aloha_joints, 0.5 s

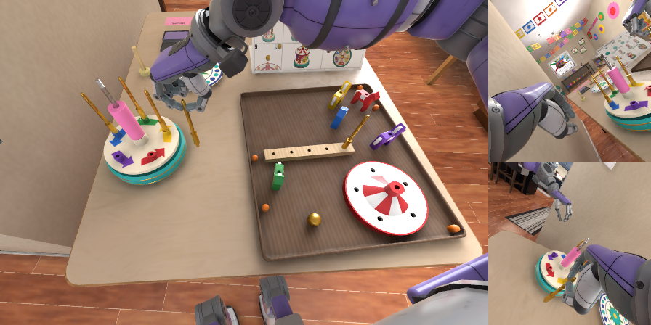R joints 122 43 -87 118 80 -52 15, 477 0 930, 5 7 -100, 46 89 9, 0, tips 18 34 106, 19 53 108, 7 44 64, -10 42 57. L joints 96 94 -80 108 149 -16 -67, 519 362 908, 43 -24 -87, -76 42 -50, 10, tips 15 -34 125, 21 -60 126, 4 -59 125, -12 -60 122. Torso joints 342. Base. Head -18 59. Camera 174 -21 1205, 48 -16 -86, -31 -95 0
[1.669, 1.647, -1.393, 1.882, 2.593, -0.277, -1.169, 0.11, 0.015, -0.034, 0.125, 0.021, -0.060, 0.126, 0.004, -0.059, 0.125, -0.012, -0.060, 0.122, 2.125, 0.748, -1.523, 2.053, 1.396, -0.899, 0.269, 0.00, 0.018, 0.034, 0.106, 0.019, 0.053, 0.108, 0.007, 0.044, 0.064, -0.010, 0.042, 0.057, 0.342, 0.000, 0.000, 0.000, -0.318, 1.036]

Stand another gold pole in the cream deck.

[1.670, 1.648, -1.392, 1.882, 2.594, -0.278, -1.169, 0.11, 0.015, -0.034, 0.124, 0.021, -0.060, 0.126, 0.004, -0.060, 0.125, -0.012, -0.061, 0.122, 2.160, 0.342, -1.517, 1.738, 1.368, -0.917, 0.319, 0.00, 0.018, 0.037, 0.105, 0.020, 0.049, 0.105, 0.007, 0.044, 0.064, -0.010, 0.041, 0.057, 0.342, 0.000, 0.000, 0.000, -0.318, 1.036]
